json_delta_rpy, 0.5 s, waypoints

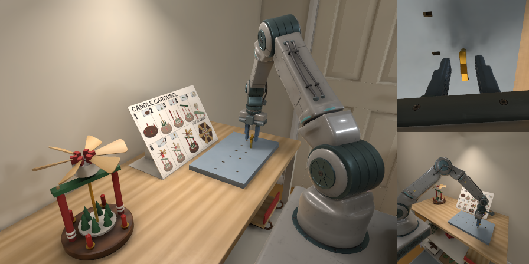R 431 -416 74, 0 0 -100, -100 0 0, 32. Base. Camera 58 556 544, 51 -76 -40, -83 -56 -1

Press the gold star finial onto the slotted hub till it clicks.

{"arm": {"position": {"x": -0.2, "y": -0.7, "z": -2.1}, "rotation": {"roll": -0.1, "pitch": -0.1, "yaw": 0.0}, "grip": 0.00}, "base": {"forward": -0.1, "left": 0.0, "turn_left": 0.0}}
